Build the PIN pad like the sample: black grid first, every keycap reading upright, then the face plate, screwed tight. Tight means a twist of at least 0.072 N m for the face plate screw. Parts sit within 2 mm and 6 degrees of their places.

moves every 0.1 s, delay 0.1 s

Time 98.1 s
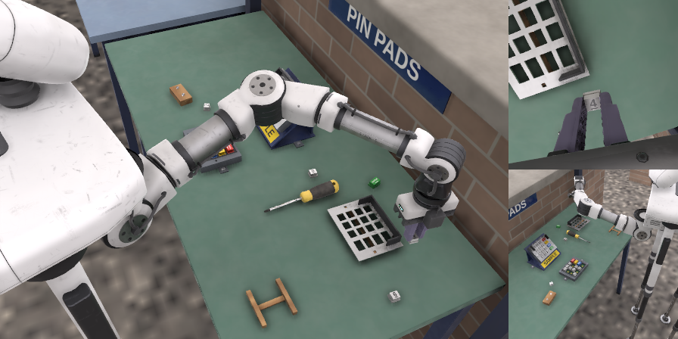C546 R586708401501600500598499522017e507645439

R444501546500521501500e446496544
R444502546500521501500e445499539
R444501545500521501500e441499535
R443501545501521501500e440501530
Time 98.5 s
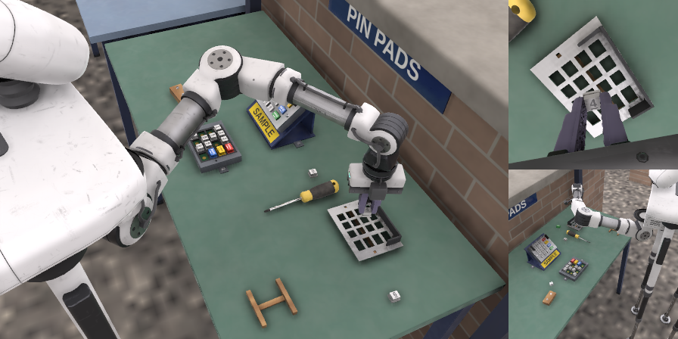C546 R564708419501600500600499493017e485643457

R444501545501521501500e437502526
R444501546500521501500e436504521
R444501546500521501500e433506517
R444501545500521500500e434506511
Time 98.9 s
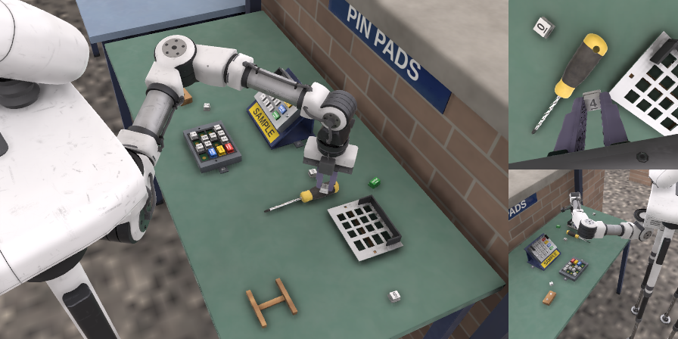C546 R542708437500600500594500465017e460644468

R445501545500521500500e435506506
R445500545500521500500e436507501
R445500545500521501500e439509497
R445500545501521501500e440510493
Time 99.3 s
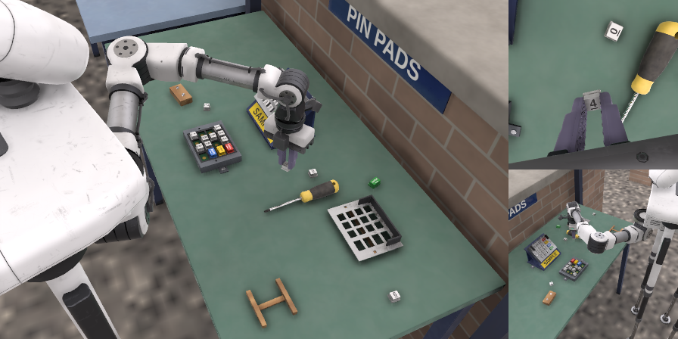C546 R520708455501600500580499440017e433646471

R446500545501521500500e442509489
R446500545501521500500e445509486
R445500545501520500500e451510484
R445501545500519500500e456512483
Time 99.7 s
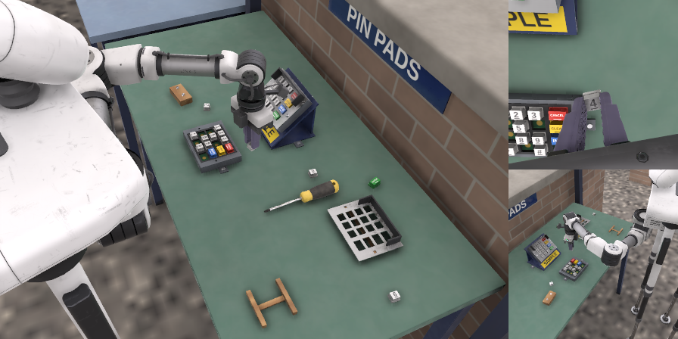C546 R498708473500600500559500420017e410650467

R446501545500516501500e460509482
R448503544501512500500e465509482
R457507536501508500500e473507485
R470513524
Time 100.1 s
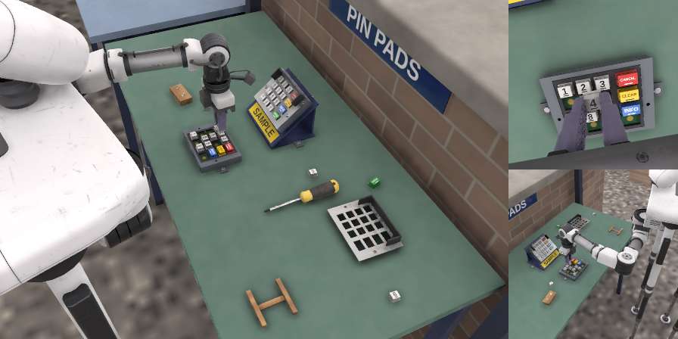C546 R476709490501600500542499409017e393655460

R485514512
hold
R499502501
hold
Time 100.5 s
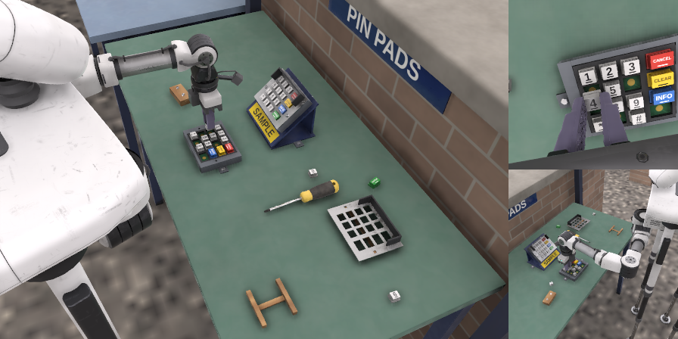C546 R471713495500600500540499409017e388658457

hold
R501506500
R501511500500501500500
R501512500
R500508501
